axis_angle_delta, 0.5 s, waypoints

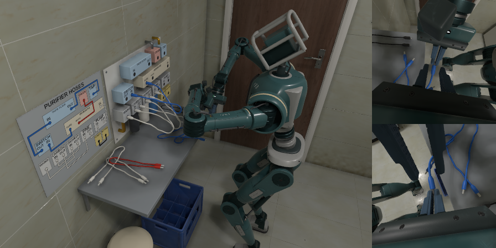R 352 -17 935, 7 48 -88, 99 -17 -1, 5. L 363 25 995, -9 -60 -80, -99 16 -1, 28. Base. Camera -28 1268 1763, 32 -77 -56, -92 -39 1

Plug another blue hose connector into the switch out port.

right position: 0.0 0.0 0.0; rotation: 0.80 -0.21 0.56 0.1; gripper: 0.0
left position: -0.6 -1.0 -6.4; rotation: 0.96 -0.21 -0.16 5.8
base: 0.0 0.0 0.0
